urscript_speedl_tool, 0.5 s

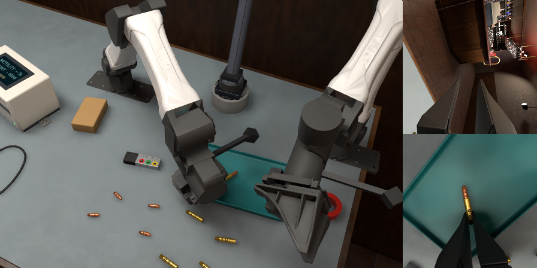R 53 717 492, 20 97 15, 60 0 -80, 8. L 151 503 229, -42 18 -89, -42 -91 2, 30. Camera 736, 1 75 66, 100 -1 0

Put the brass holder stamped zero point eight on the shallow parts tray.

speedl(in_tool([-0.001, -0.001, -0.002, 0.01, -0.01, 0.00]), a=5) # right
rq_move(176) # right
speedl(in_tool([0.000, 0.000, 0.000, 0.00, 0.00, 0.00]), a=5) # left
rq_move(155) # left
